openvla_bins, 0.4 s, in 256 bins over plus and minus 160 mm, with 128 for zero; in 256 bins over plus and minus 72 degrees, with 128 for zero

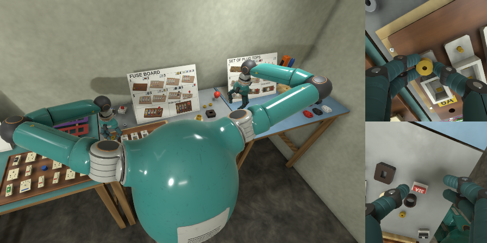R 302 -99 1067, -6 68 73, 68 56 -47, 47, tips 0 -33 145, 12 32 147, -12 32 147. L -368 82 993, -6 68 73, 99 15 -5, 16, tips 0 17 145, 12 -16 147, -12 -16 147. Base. Camera 856, 6 -69 -72

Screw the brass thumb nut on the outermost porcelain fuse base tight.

128 128 128 128 128 128 96 128 128 128 128 128 128 128 128 128 128 127 128 130 105 102 47 128 131 128 128 124 128 128 124 128 128 128 128
